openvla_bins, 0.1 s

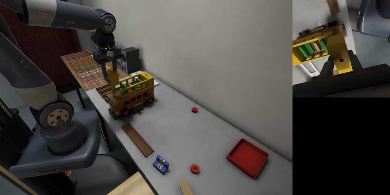R -170 -117 671, -8 69 72, -80 39 -46, 39. Base. Camera 594, -2 -79 -62

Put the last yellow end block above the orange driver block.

128 129 128 128 128 128 70 128 128 128
